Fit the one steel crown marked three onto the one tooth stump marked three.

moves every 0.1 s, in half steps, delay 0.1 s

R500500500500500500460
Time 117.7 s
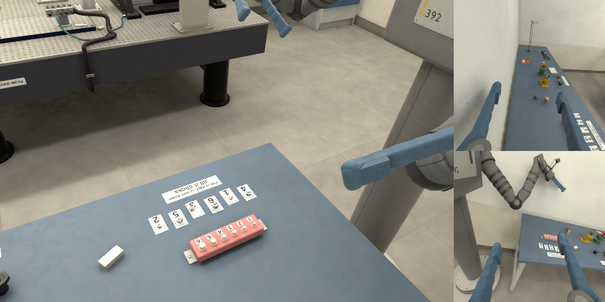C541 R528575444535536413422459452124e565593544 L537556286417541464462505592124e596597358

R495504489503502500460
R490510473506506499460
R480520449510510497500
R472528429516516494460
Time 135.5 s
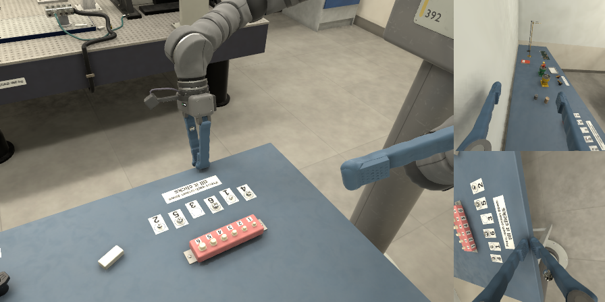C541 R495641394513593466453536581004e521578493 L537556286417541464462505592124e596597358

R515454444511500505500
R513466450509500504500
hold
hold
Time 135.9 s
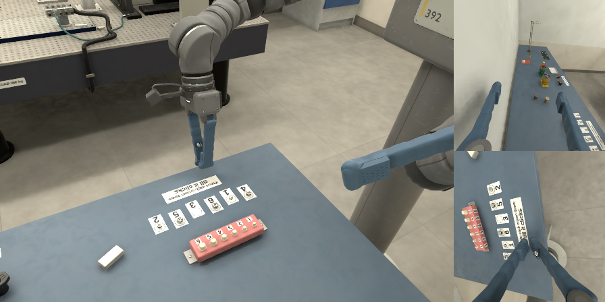C541 R497633386511595471452531582003e518574484 L538556286417541464462505592124e596597358

hold
hold
hold
hold
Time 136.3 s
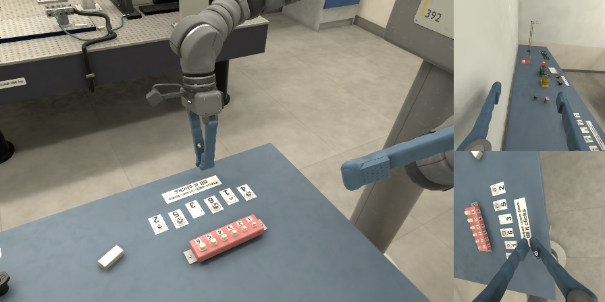C541 R497633385510595471452530582003e518573483 L537556286417541464462505592124e596597358

R500502497
R498504496
R497506490
R496508488501500498500
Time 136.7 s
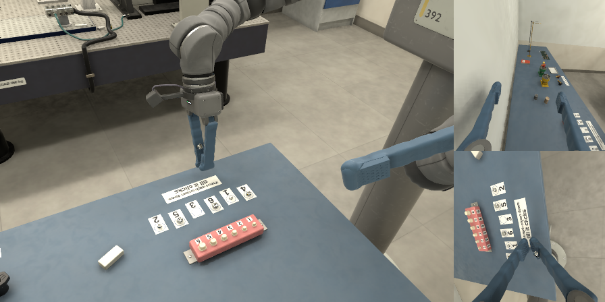C541 R497633385510595471452530582003e518573483 L537556286417541464462505592124e596597358

R496512485
R495514482
R494516481501500498500
R493516478
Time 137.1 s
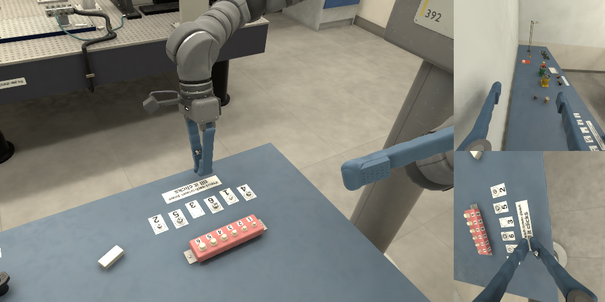C541 R496635382511595472452530583003e518574479 L537556286417541464462505592124e596597358

R493518478501498498500
R492518480
R494514481501500498500
R494512484
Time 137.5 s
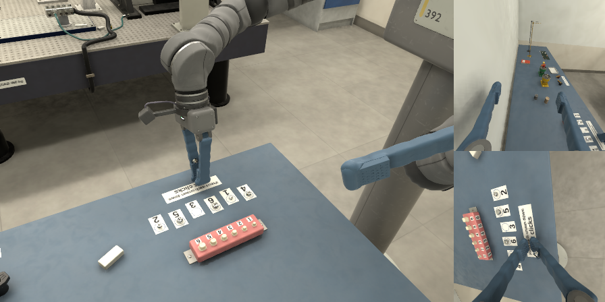C541 R495638378513595473452530582003e519574474 L537556286417541464462505592124e596597358

R496508488
R496506492502500501500
R498504496505500503500
R500502497511500505500
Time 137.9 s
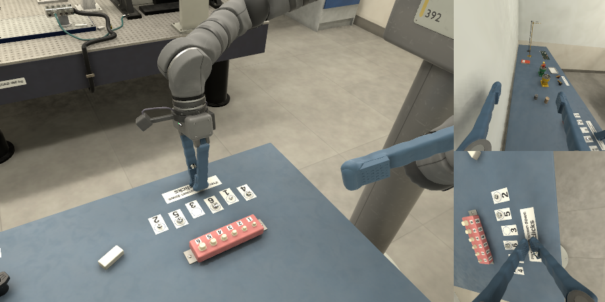C541 R495640376513596473452529583003e519575471 L537556286417541464462505592124e596597358

R500502500516500509500
R500502500519500511500
R499502502519500511500
R500500500519500511500
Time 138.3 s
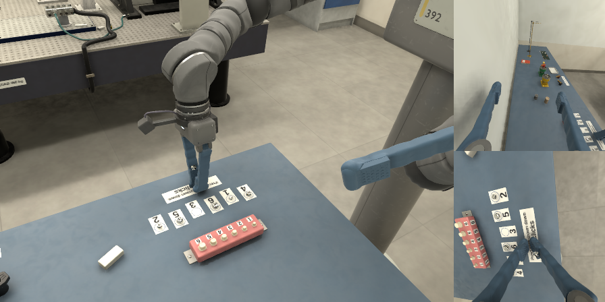C541 R495640376508598482451519585003e519572467 L537556286417541464462505592124e596597358

R500502503519500511500
R499500502518500510500
R500502500516500509500
R497500500514500508500
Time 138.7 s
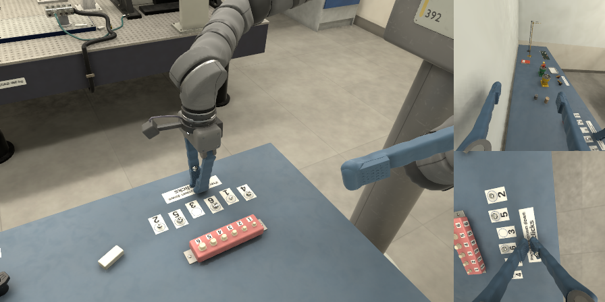C541 R495641377502600493450507586003e519569461 L537556286417541464462505592124e596597358

R500500500511500505500
R500500500
hold
hold
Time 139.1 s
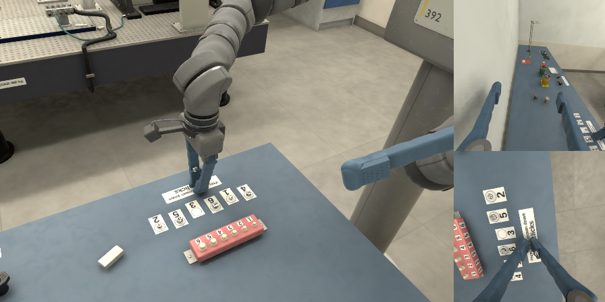C541 R494641377499600499450500587003e519567457 L537556286417541464462505592124e596597358

hold
hold
R500500500505498503500
R500498500510498507500
R500498500516498509500
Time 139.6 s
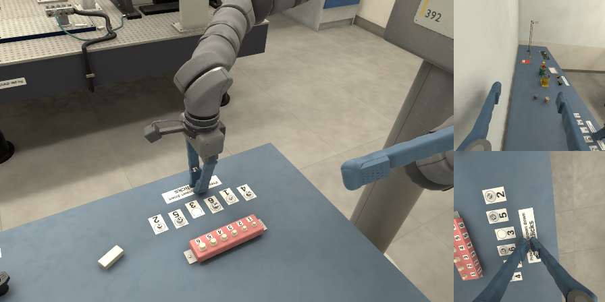C541 R494641377497600500450498586003e519567457 L537556286417541464462505592124e596597358

R499498502518500510500
R499498502519500511500e505474457
R499498502519500511500e507470456
R502498501521500512500e509470453
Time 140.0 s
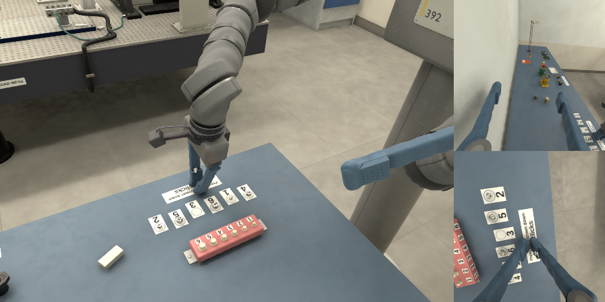C541 R494640377491599511450486585003e520563451 L537556286417541464462505592124e596597358

R499498502521502512500e512472452
R500498500521500512500e516474450
R499498502519500511500e517478451
R499496502519500511500
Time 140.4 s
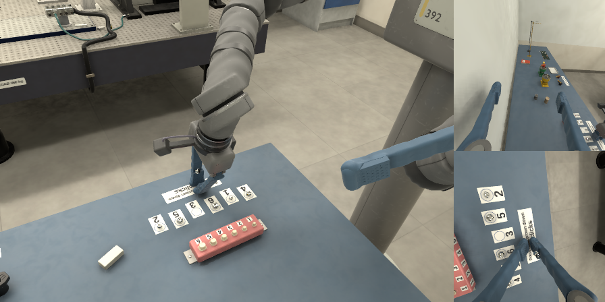C541 R494640377484596523452472583003e522558443 L537556286417541464462505592124e596597358

R499496502519500511500
R500496500519500511500
R500498500516500509500
R500498500511500505500
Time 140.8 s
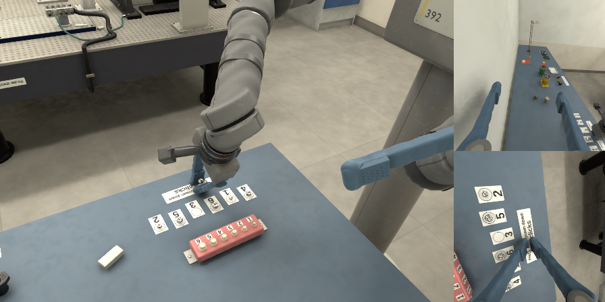C541 R494640377478592533454460579003e526556435 L537556286417541464462505592124e596597358

hold
R500500500
hold
hold
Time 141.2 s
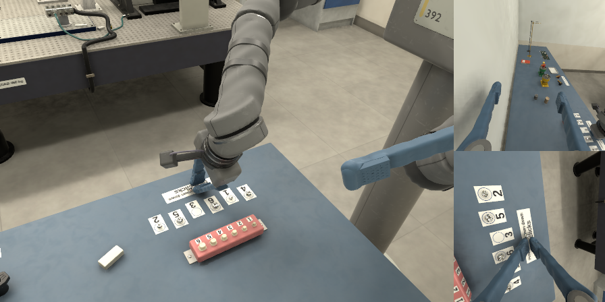C541 R494639377477590536454457578003e528556431 L537556286417541464462505592124e596597358

hold
hold
hold
hold
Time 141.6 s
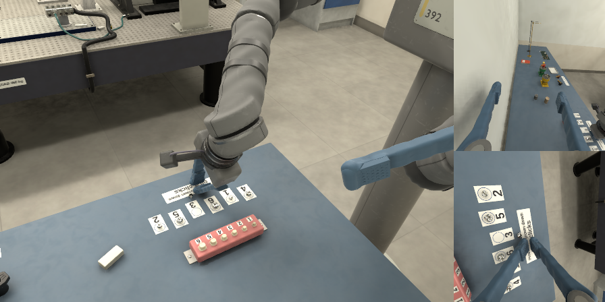C541 R494640377477590536454457578003e528556431 L537556286417541464462505592124e596597358

R503494517
R505488535
R505484562
R507484581
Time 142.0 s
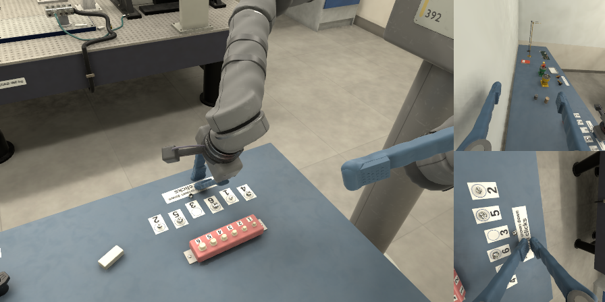C541 R495638381476590536454457578003e526555434 L537556286416541464462505593124e596597358

R507490598501502498500
R510494607
R509500602
R509500592504502498500
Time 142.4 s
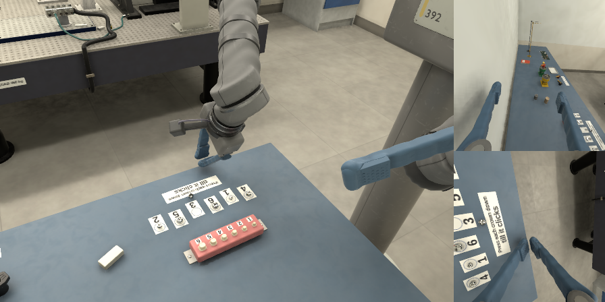C541 R496637398476590536455457578003e517551451 L537556286416541464462505593124e596597358

R507502571
R505502552
R503502531501502498500
hold
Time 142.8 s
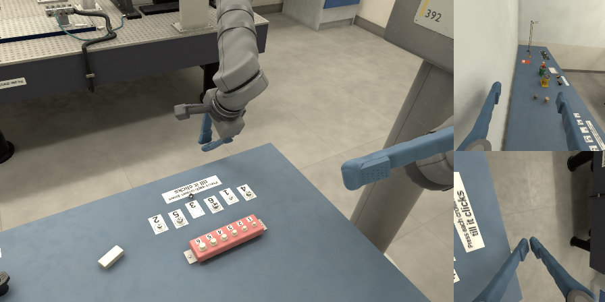C541 R497637410477590537455456578003e513550463 L537556286416541464462505593124e596597358

hold
hold
R499500492500490497513
R497500483499480494500
R497498473501468491500
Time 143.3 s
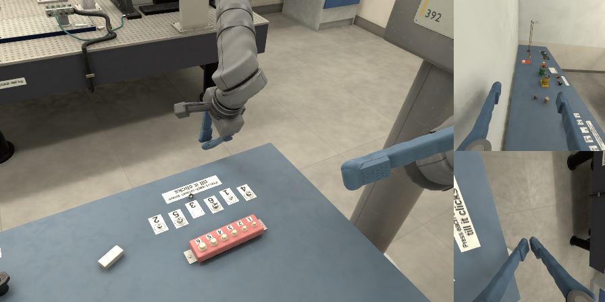C541 R497637410477590537454456577003e513550465 L537556286417541464462505592124e596597358

R496498468501460488500
R496498463501454488500
R495496462499454487500
R495496462499454487500
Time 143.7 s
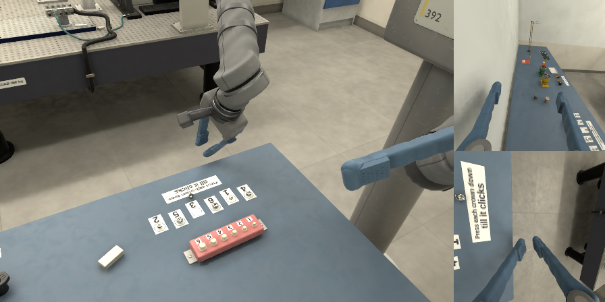C541 R496637405475591533436459565016e513549463 L537556286417541464462505592124e596597358

R495496462499454487500
R496498463499454487500
R496498463499454487500
R496498463499454487500
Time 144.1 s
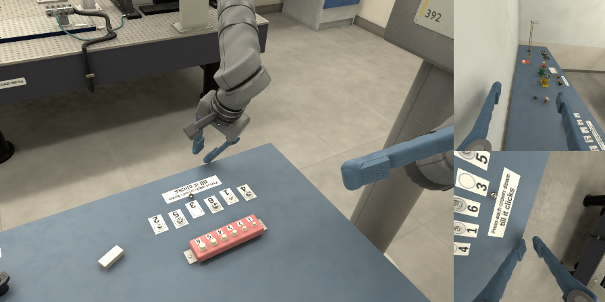C541 R495636399474593526417465544016e514547461 L537556286417541464462505592124e596597358

R496498463498454489500
R496498463496454488500
R495498465498454486500
R497498466499454487500
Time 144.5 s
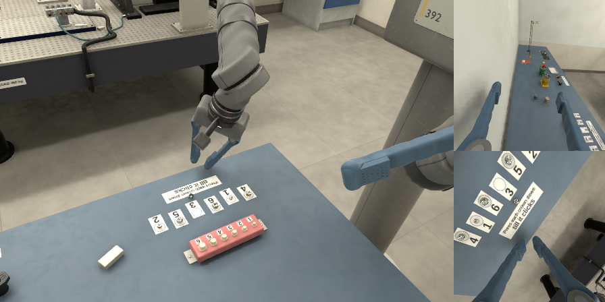C541 R495636392475595518406472519016e514546459 L537556286417541464462505592124e596597358

R497498466499454487500
R497498466499454487500
R497500466499452487500
R497500466499452487500
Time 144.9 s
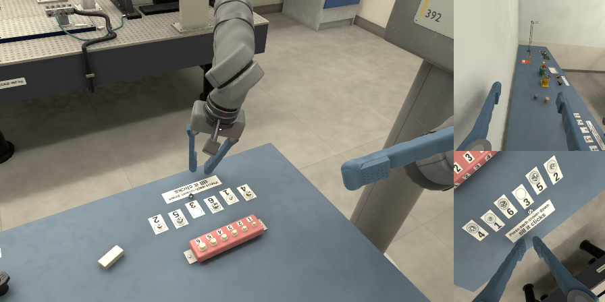C541 R494635386479597511402480491016e514546458 L537556286417541464462505592124e596597358

R497500466499454487500
R495500465498454489500
R497500466498454489500
R499502467499454487500
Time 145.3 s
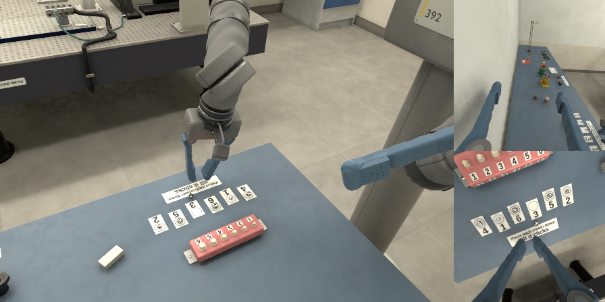C541 R494635380484599506408487464016e515546455 L537556286417541464462505592124e596597358

R496502468499454487500
R496504468499454487500
R495506469499454487500
R496508470499454487500
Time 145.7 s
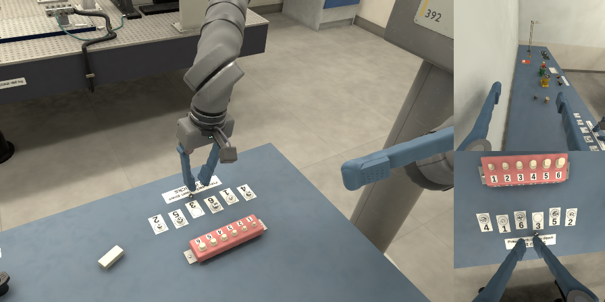C541 R493636374491600502421494439016e516546451 L537556286417541464462505592124e596597358

R497510473499454487500
R498514479498460489500
R498516486499468492500
R500512493498480496500
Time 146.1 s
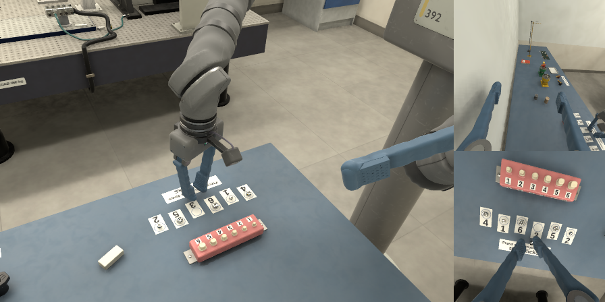C541 R493638370498600501440499420016e519548445 L537556286417541464462505592124e596597358

hold
hold
hold
R500504500
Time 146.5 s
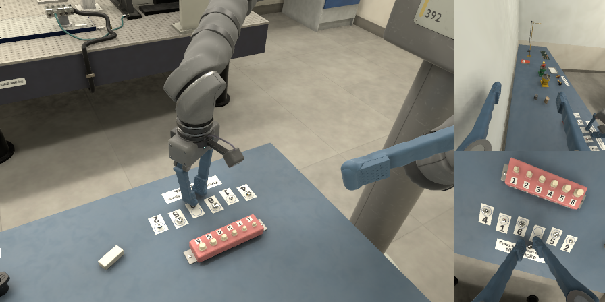C541 R493639369500600500447500415016e519549444 L537556286417541464462505592124e596597358

R500508500500498500500
R501510498
R501508498
hold
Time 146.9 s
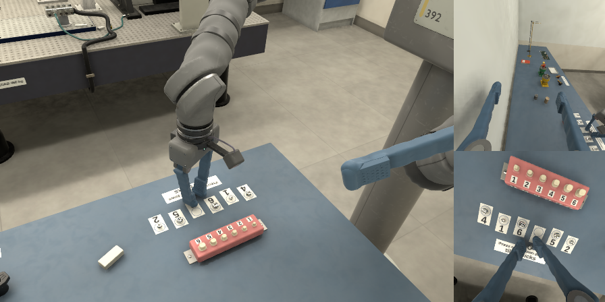C541 R493640369500600500448500415016e520550444 L537556286417541464462505592124e596597358

R500502500
hold
hold
R499502502500500500493
R499502502503502500500
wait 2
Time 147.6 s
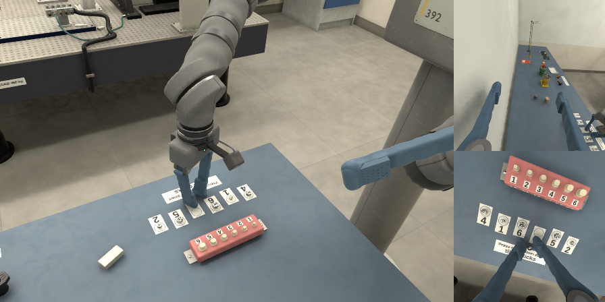C541 R493641369500600500448500415016e520550444 L538556286417541464462505592124e596597358

hold
hold
hold
R497500500497500500500
R499496502496500499500
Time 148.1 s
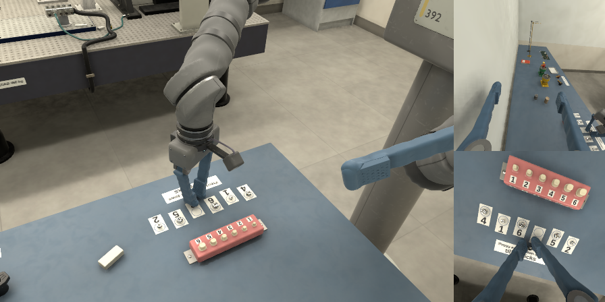C541 R493641369500600501447501415010e520550443 L537556286417541464462505592124e596597358

R500496503492502494500
R503496502485506487500
R505496506478508479500
R504496508471510472500
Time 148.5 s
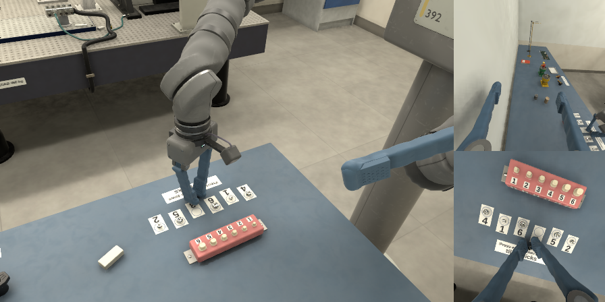C541 R493640369505600495446498416009e519551446 L538556286416541464462505593124e596597358

R506496509467510470500
R506496509467510470500
R504496508478508479500
hold
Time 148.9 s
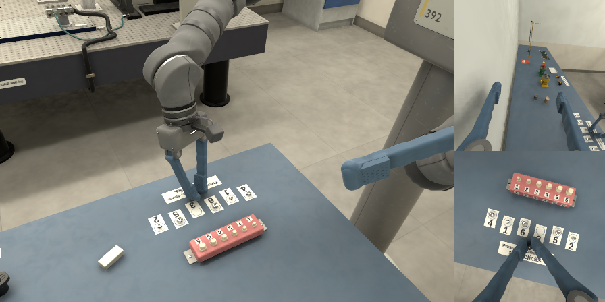C541 R494639371521595476440493420009e516556458 L537556286416541464462505593124e596597358

hold
hold
hold
hold
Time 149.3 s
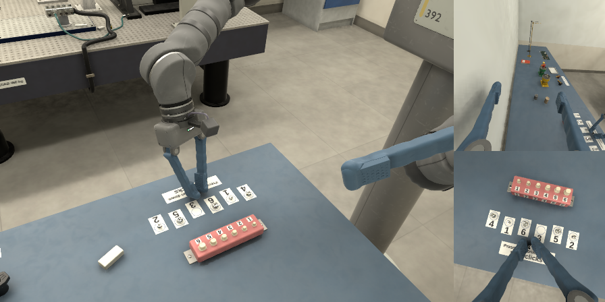C541 R494639371523594473439493421009e515558461 L537556286417541464462505592124e596597358

hold
hold
R500500500500500500521
hold
